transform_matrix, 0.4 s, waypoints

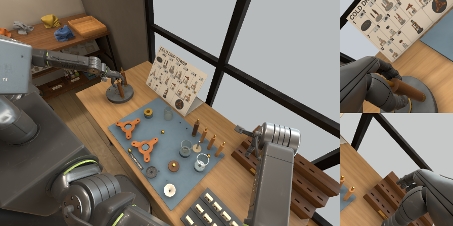R 519 -441 335, 0 0 -100, 100 0 0, 81, tips 13 -10 103, 18 89 104, 3 90 105, -11 90 102, -24 88 86. L 496 344 143, -3 1 -100, -99 15 3, 28, tips 13 -19 104, 20 -60 106, 5 -60 105, -9 -36 49, -18 -34 45. Base. Camera 126 -377 820, 48 39 -78, 65 -76 3
right matrix: 0.000 1.000 -0.003 0.519 1.000 0.000 -0.001 -0.441 -0.001 -0.003 -1.000 0.335; gripper: 0.081; thumb: 0.013 -0.010 0.103; index: 0.018 0.089 0.104; middle: 0.003 0.090 0.105; ring: -0.011 0.090 0.102; little: -0.024 0.088 0.086
left matrix: -0.150 -0.988 -0.030 0.496 -0.989 0.150 0.006 0.344 -0.002 0.031 -1.000 0.143; gripper: 0.028; thumb: 0.013 -0.019 0.104; index: 0.020 -0.060 0.106; middle: 0.005 -0.060 0.105; ring: -0.009 -0.036 0.049; little: -0.018 -0.034 0.045
base: 0.000 0.000 0.000

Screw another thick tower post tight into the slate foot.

right matrix: 0.000 1.000 -0.003 0.519 1.000 0.000 0.000 -0.442 0.000 -0.003 -1.000 0.335
left matrix: 0.713 -0.701 -0.007 0.499 -0.701 -0.713 0.002 0.342 -0.006 0.003 -1.000 0.144; thumb: 0.012 -0.020 0.104; ring: -0.009 -0.035 0.050; little: -0.018 -0.034 0.047
